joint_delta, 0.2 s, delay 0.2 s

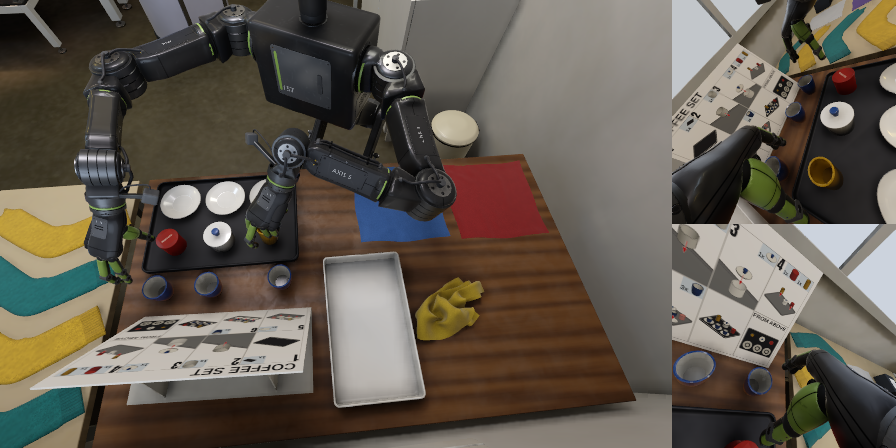R joints 93 30 -87 73 -111 65 -141, 656 -149 142, 0 0 -100, 99 14 0, 90, tips 15 -4 125, 23 100 126, 6 103 125, -10 40 66, -22 39 59. L joints 81 38 -72 120 57 -90 64, 459 82 140, -1 0 -100, -97 23 1, 95, tips 15 8 124, 24 -100 126, 7 -103 125, -10 -40 67, -21 -39 60. Torso joints 320. Base. Camera 690 359 802, -41 -18 -90, -42 91 1

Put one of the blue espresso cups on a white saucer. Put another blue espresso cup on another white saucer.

R487422498384501472466497t500500500i500499500m500497500r500501500l500500500 L490524505410486538448493t500496501i500499499m500504500r500500499l500500499
